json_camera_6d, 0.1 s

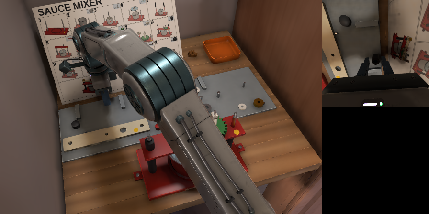R -172 -32 918, 4 63 77, -27 -74 62, 34. Camera 1599, -4 -64 -77
{"arm": {"position": [-0.172, -0.032, 0.918], "rotation": [-0.961, 0.233, -0.147, -0.273, -0.737, 0.618], "gripper": 0.034}}

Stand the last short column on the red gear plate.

{"arm": {"position": [-0.172, -0.030, 0.921], "rotation": [-0.961, 0.233, -0.148, -0.274, -0.738, 0.617], "gripper": 0.034}}
